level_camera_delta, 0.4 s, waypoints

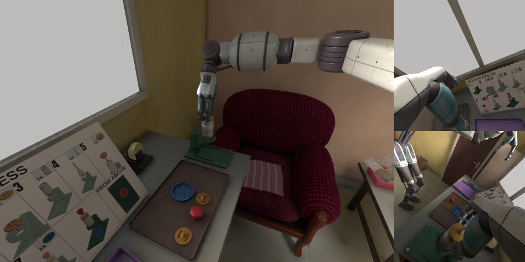R 43 361 714, 1 100 1, -35 1 -94, 46, tips 21 26 153, 34 93 155, 9 92 154. L -277 80 94, 0 100 0, 99 0 -14, 119, tips 22 14 152, 30 -130 154, 6 -130 154. Camera 584, -1 53 85, 100 1 0

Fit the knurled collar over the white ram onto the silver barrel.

R501500500499592502485t502523495i498487498m501488497 L500500500
